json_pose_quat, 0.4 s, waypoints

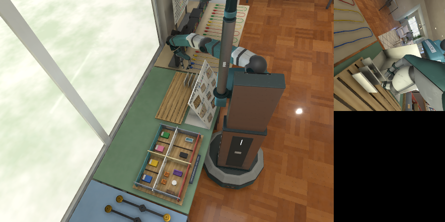R 355 457 944, -34 2 -94, -17 -98 4, 14, tips 15 32 124, 21 61 125, 4 61 125. Base. Camera -896 196 2203, 54 21 -82, 19 -97 -12
{"arm": {"position": [0.355, 0.457, 0.944], "rotation": [0.006, 0.981, -0.090, -0.174], "gripper": 0.014, "thumb": [0.015, 0.032, 0.124], "index": [0.021, 0.061, 0.125], "middle": [0.004, 0.061, 0.125]}, "base": [0.000, 0.000, 0.000]}

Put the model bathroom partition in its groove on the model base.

{"arm": {"position": [0.300, 0.386, 0.867], "rotation": [-0.005, 0.983, -0.082, -0.165], "index": [0.021, 0.062, 0.125], "middle": [0.004, 0.062, 0.125]}, "base": [0.000, 0.000, -0.001]}
